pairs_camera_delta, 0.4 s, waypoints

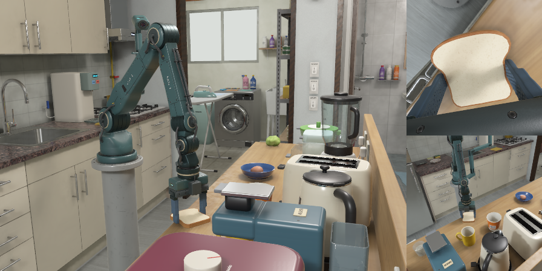R -41 238 1182, 2 98 20, 83 -13 54, 82. Camera 483, -2 -98 -20

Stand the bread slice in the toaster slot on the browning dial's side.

position x=-28 y=+7 z=-31 rotation rx=-0.3 ry=+5.2 rz=+1.5 grip=+28
